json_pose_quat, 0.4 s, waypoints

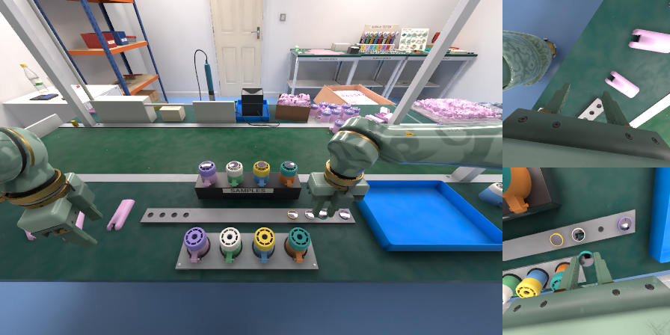R 476 -186 82, -1 -1 -100, 0 -100 1, 27. L 418 358 104, 0 0 -100, 91 42 0, 60. Base. Head 0 42. Camera 231 0 457, 74 0 -67, 0 -100 0
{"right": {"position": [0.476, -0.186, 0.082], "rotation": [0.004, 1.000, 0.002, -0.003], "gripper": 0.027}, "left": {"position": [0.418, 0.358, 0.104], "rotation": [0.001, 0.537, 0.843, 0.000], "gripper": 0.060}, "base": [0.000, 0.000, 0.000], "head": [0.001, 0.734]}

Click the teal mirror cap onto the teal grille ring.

{"right": {"position": [0.424, -0.123, 0.108], "rotation": [0.002, 1.000, 0.002, -0.005], "gripper": 0.000}, "head": [0.003, 0.733]}
